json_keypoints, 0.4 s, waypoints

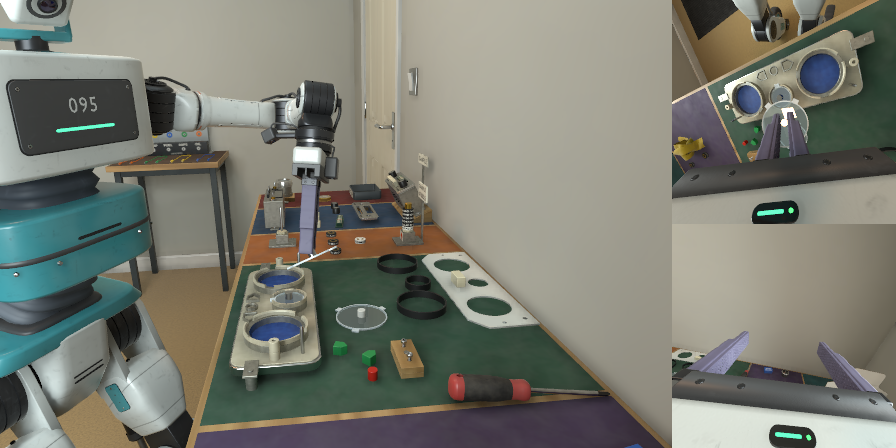R 428 -273 496, 91 41 -7, 42 -90 11, 128. L 408 182 122, 2 -30 -95, -26 92 -30, 13. Base. Camera 737 -504 395, -35 89 -29, 93 36 -3
{"right": {"points": [318.6, -322.2, 504.8, 396.6, -205.9, 488.2, 458.6, -339.3, 504.5]}, "left": {"points": [406.3, 218.0, 236.3, 404.2, 197.0, 117.1, 412.7, 166.8, 126.8]}, "base": [0.0, 0.0, 0.000]}

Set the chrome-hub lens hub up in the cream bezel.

{"right": {"points": [318.6, -322.3, 504.6, 396.5, -205.9, 488.0, 458.6, -339.3, 504.4]}, "left": {"points": [404.6, 177.7, 244.0, 408.3, 165.2, 123.8, 401.5, 138.0, 129.9]}, "base": [-0.1, -0.1, 0.000]}
